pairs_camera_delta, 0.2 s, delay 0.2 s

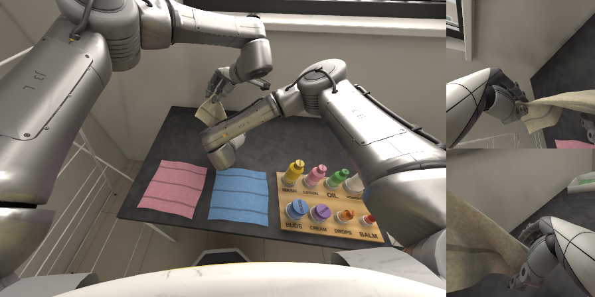R 20 -74 750, -35 -26 90, 91 -33 26, 79, tips 11 3 134, 25 99 135, 6 99 135, -11 100 131. L -35 -191 629, -56 60 57, 22 77 -60, 2, tips 18 -45 133, 26 -62 136, 6 -63 136, -11 -56 132. Base. Head -4 52. Camera 693, 0 -61 -79

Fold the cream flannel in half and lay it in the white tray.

R: position x=+1 y=+2 z=-1 grip=-4 thumb thumb_x=+0 thumb_y=+3 thumb_z=+0 index index_x=+0 index_y=-4 index_z=+0 middle middle_x=+0 middle_y=-3 middle_z=+0 ring ring_x=+0 ring_y=-3 ring_z=+0 | L: position x=+0 y=+0 z=+0 grip=-2 thumb thumb_x=+1 thumb_y=-13 thumb_z=-5 index index_x=-3 index_y=+11 index_z=-4 middle middle_x=+0 middle_y=+5 middle_z=-3 ring ring_x=+0 ring_y=+0 ring_z=+0 | base forward=+0 left=+0 turn_left=+0.0
